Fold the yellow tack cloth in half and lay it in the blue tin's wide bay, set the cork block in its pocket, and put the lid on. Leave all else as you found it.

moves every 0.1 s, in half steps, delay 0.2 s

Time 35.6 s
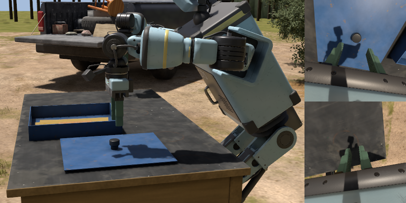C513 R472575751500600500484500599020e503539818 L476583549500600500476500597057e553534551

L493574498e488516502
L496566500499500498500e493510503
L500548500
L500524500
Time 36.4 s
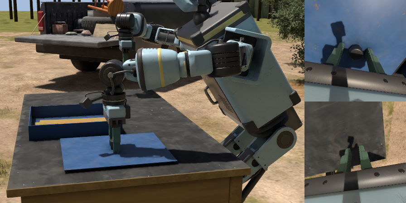C513 R472575750500600500484500599020e503539818 L474601549501600500477500597053e550538551

L500498500500500500460
L500500500500500500467
hold
hold
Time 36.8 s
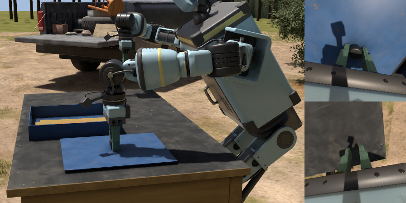C513 R472575751500600500484500599020e503539818 L474601549501600500477500597029e550538551

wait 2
L500482500
L500458500
L499428503
L495410508
L479422534e481468512
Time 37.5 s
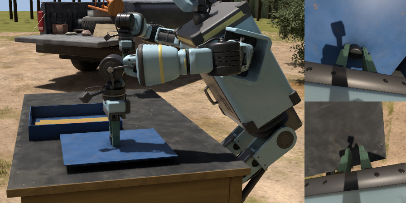C513 R472575750500600500484500599020e503539818 L474593549501600500477500597029e551536551

L462448562
L452476581
L448494588501502502500
L447502591
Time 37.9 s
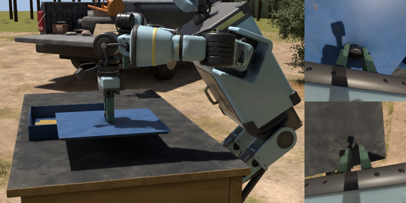C513 R472575750500600500484500599020e503539818 L467581560501600500477501597029e544531554

L447500591e441490536
L447500591e437488541
L449500590e438490545
L449502590e437490552
